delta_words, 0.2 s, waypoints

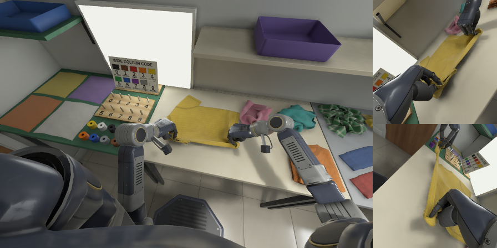R 228 607 311, 0 100 0, -93 0 37, 0, tips 2 54 116, 20 37 117, 7 46 63, -10 43 56, -22 42 51. L -74 536 301, 5 100 7, -55 9 -83, 0, tips 16 -58 117, 29 -53 124, 4 -59 126, -12 -51 121, -28 -54 109. Base. Head 11 55. Camera 1411, 0 82 57, 100 0 0

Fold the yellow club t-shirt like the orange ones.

R right 2 tipnear 2 ccw 1 tipleft 1t517523487i504483486m500499500r500500500l500500501 L right 3 up 3 away 8 tipnear 1 ccw 1 tipleft 1t504480486i490517491m501514493r500500500l500500500 B500500500
